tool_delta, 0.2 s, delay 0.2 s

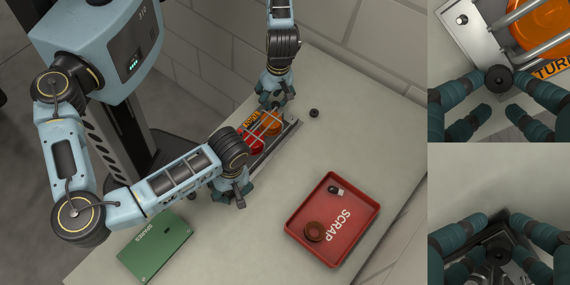R -4 878 363, -1 100 0, -96 -1 -29, 19, tips 19 -18 131, 19 17 131, -19 19 132, -19 -20 131. L 124 878 641, 0 100 0, -96 0 -28, 23, tips 18 20 131, 19 -19 132, -19 -15 131, -19 14 131. Base. Camera 927, -5 87 50, 100 5 0

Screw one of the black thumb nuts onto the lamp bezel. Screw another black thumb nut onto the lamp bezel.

R499507499501501541481t500509497i500487495m500485494r500515494 L500493500500500540483t500491497i500516494m500514495r500487495 B500500500
